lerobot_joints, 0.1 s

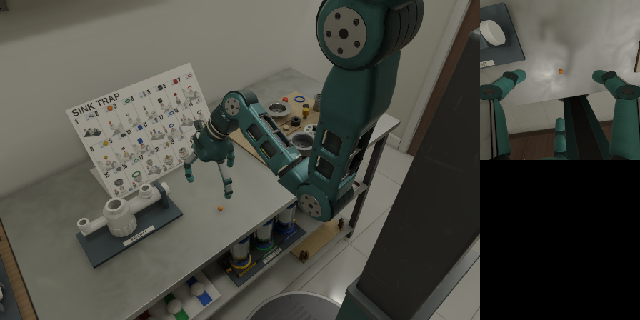R joints -4 -5 124 27 -89 142, 374 72 139, -1 0 -100, -64 -77 1, 118, tips 0 -69 153, 58 33 153, -58 33 153. Torso joints 782. Base. Camera -164 406 783, 58 -45 -68, -62 -78 -2
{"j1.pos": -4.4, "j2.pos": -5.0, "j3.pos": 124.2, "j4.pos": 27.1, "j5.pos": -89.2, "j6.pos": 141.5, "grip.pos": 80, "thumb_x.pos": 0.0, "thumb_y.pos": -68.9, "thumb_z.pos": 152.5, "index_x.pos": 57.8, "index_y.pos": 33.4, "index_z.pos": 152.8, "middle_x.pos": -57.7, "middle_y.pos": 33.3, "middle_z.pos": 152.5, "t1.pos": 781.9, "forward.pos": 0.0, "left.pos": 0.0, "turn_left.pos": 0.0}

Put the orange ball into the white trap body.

{"j1.pos": -4.9, "j2.pos": -7.6, "j3.pos": 120.1, "j4.pos": 25.1, "j5.pos": -81.1, "j6.pos": 142.2, "grip.pos": 68, "thumb_x.pos": 0.0, "thumb_y.pos": -62.9, "thumb_z.pos": 152.5, "index_x.pos": 48.3, "index_y.pos": 27.9, "index_z.pos": 152.8, "middle_x.pos": -47.1, "middle_y.pos": 27.3, "middle_z.pos": 152.5, "t1.pos": 781.9, "forward.pos": 0.2, "left.pos": 0.0, "turn_left.pos": 0.0}
